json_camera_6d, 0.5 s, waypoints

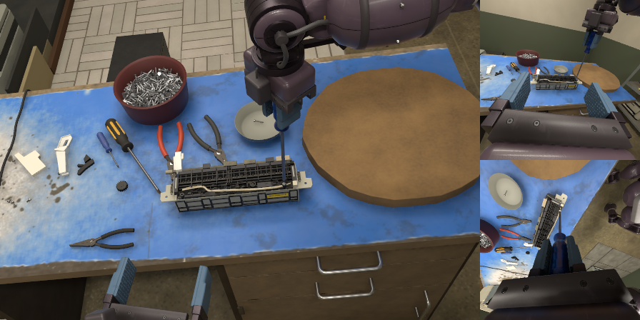R 62 -74 717, 11 58 81, 60 61 -52, 24. L -96 149 610, 16 -80 57, 98 7 -19, 94. Camera 801, -11 -58 -80
{"right": {"position": [0.062, -0.074, 0.717], "rotation": [0.791, -0.540, 0.286, 0.602, 0.607, -0.520], "gripper": 0.024}, "left": {"position": [-0.096, 0.149, 0.610], "rotation": [-0.113, -0.590, -0.800, 0.980, 0.066, -0.186], "gripper": 0.094}}

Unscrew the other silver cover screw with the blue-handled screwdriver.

{"right": {"position": [0.063, -0.069, 0.723], "rotation": [0.927, -0.353, 0.130, 0.360, 0.733, -0.577], "gripper": 0.000}, "left": {"position": [-0.096, 0.148, 0.610], "rotation": [-0.113, -0.590, -0.800, 0.980, 0.066, -0.187], "gripper": 0.094}}
